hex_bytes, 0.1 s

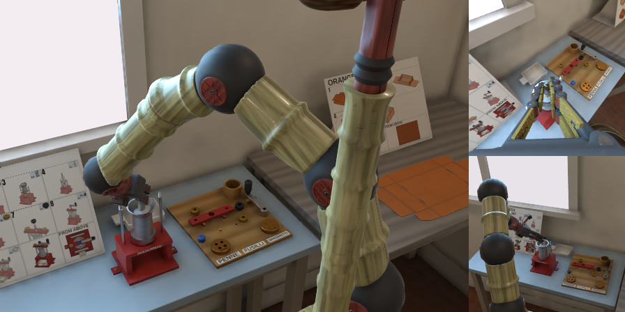R -210 885 1152, 14 71 69, 98 0 -19, 11. Camera 1118, 2 55 83, 100 -3 0

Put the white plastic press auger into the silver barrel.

7E97FA817800800800FFD
